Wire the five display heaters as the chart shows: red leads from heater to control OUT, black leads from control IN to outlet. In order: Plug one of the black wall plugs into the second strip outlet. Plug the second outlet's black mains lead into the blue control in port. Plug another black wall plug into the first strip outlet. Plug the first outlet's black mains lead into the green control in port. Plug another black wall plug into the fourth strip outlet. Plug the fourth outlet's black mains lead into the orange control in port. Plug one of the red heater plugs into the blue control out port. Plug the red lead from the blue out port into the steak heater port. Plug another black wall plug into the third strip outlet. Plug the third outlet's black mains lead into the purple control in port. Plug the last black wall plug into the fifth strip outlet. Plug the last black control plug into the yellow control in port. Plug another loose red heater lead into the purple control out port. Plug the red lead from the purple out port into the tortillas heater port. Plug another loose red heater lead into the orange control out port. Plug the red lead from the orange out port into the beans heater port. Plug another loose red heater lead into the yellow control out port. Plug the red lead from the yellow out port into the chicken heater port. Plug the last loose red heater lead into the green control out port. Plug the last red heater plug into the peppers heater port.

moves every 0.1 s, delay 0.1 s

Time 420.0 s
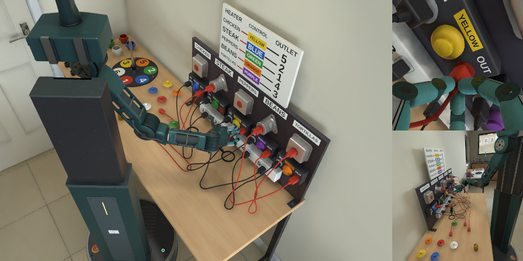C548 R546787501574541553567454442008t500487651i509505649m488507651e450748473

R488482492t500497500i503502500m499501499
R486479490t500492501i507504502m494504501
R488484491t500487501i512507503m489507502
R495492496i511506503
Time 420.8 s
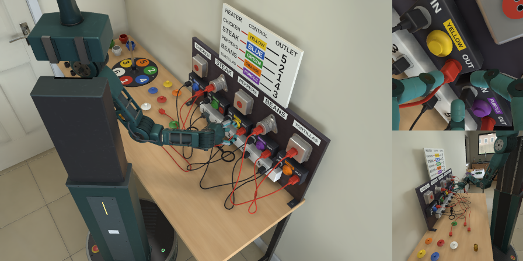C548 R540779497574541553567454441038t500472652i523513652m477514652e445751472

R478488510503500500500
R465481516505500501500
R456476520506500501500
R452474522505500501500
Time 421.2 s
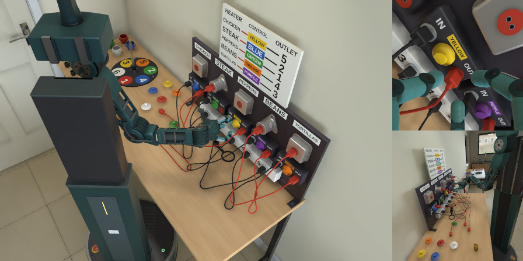C548 R530773501574539555567458439039t500472652i524514652m475514652e433756475

R451475522504500501500
R451476523504499502500
R450478526504499503500
R452483529503497504500
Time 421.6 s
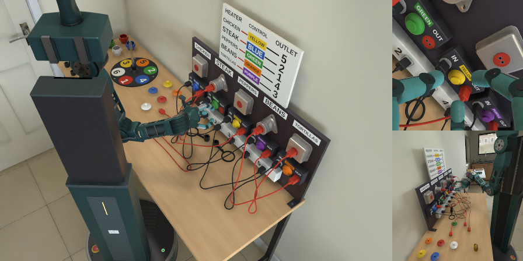C548 R509762511573538557568463437039t500472652i524514652m475514652e416760480

R453489534502495505500
R456495538502493506500
R460500542501490507500
R465506545500487508500
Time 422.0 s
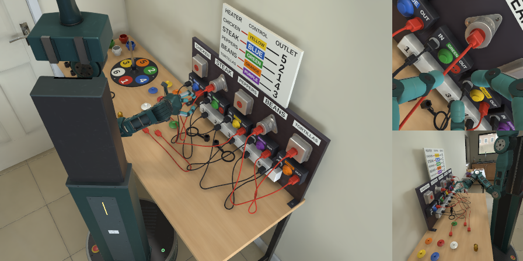C548 R488759526566542563575471441039t500472652i524514652m475514652e405760481

R471512547500486509500
R476518549499487510500
R480521551498488510500
R481523552497489509500
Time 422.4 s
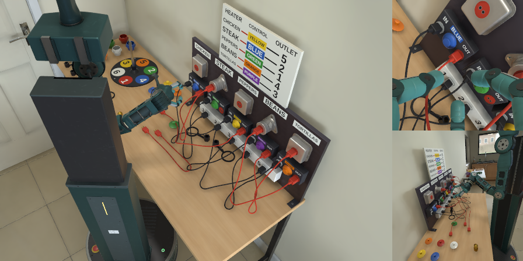C548 R477763544549549572587480454039t500472652i524514652m475514652e406760481

R482523551496490508500
R483521546496492506500
R487518537496494504500
R492512525
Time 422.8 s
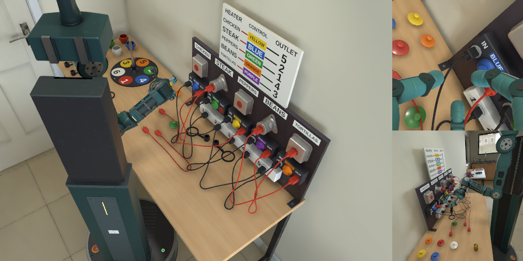C548 R468773565533558574594488468039t500472652i524514652m475514652e412760484

R497505511499498501500
hold
hold
hold
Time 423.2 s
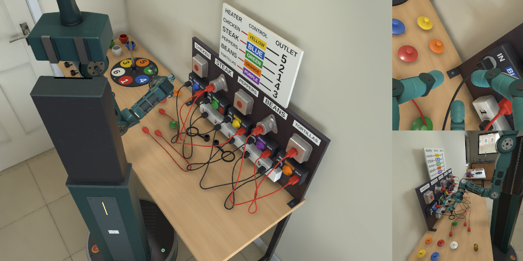C548 R465776572529561574595489471039t500472652i524514652m475514652e415760487

R501502500
R500509501e500509500
R500517500e500518500
R500524500e499523499
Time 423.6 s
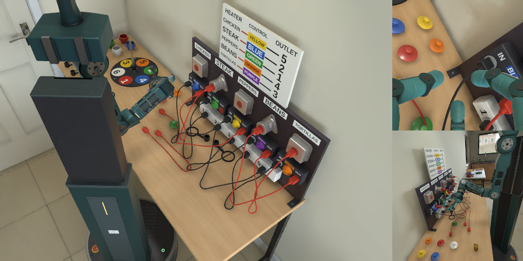C548 R466778572529561574595489471039t500472652i524514652m475514652e415761487

R500526500e498522499
R500525500e498521499
R500521500e499520500
R500517500e500520500
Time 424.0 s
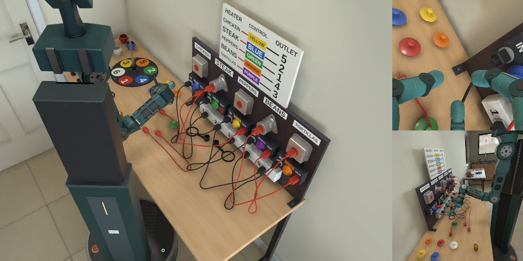C548 R465790572529561574595489471039t500472652i524514652m475514652e414772486

R500512500e501519501
hold
hold
R500499500
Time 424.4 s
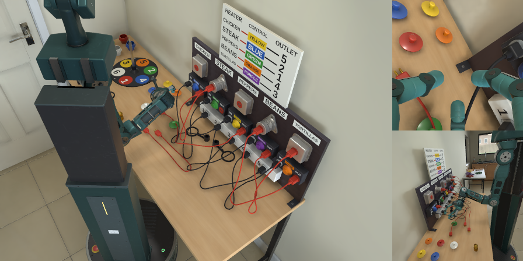C548 R465794572529561574595489471039t500472652i524514652m475514652e415777487

hold
hold
R485495504498497507500
R472491510496494515500
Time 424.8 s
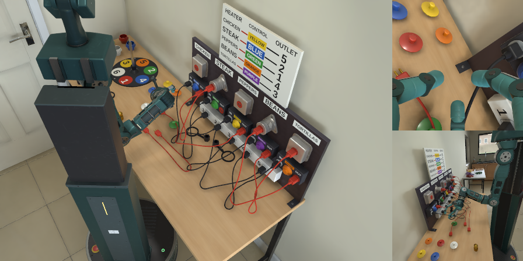C548 R463793572526562574596493473039t500472652i524514652m475514652e415777487

R471496519491494520500
R477506526485496523500
R486514531480499523500
R495519531478502521500
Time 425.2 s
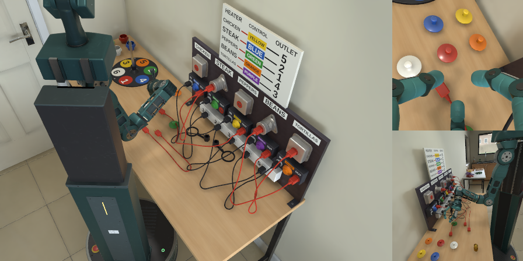C548 R453794580502577563596515478039t500472652i524514652m475514652e422775495

R501520527477507518500
R505520522477511517500
R511521514480515517500
R517522507483518516500
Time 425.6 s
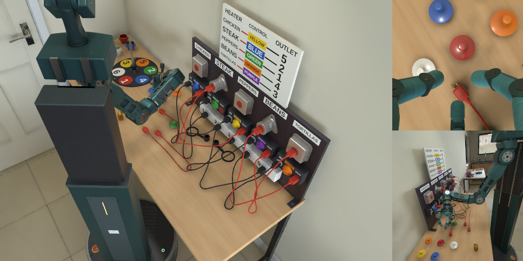C548 R454804591482593532584531455039t500472652i524514652m475514652e436765515

R518520500488517513500
R516516497493513509500
R509509497497508505500
hold
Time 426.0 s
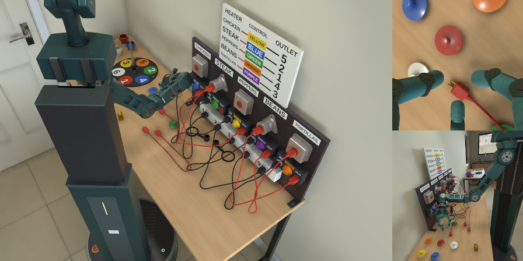C548 R460811590474593524568536436039t500472652i524514652m475514652e441762517

hold
hold
hold
R493512492
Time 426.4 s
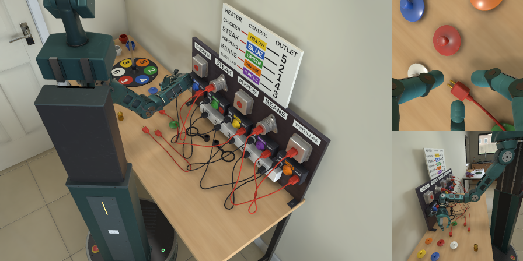C548 R460811590474593525567536435039t500472652i524514652m475514652e441762517

R485524483
R481529479500501499500
R482527481
R489526488
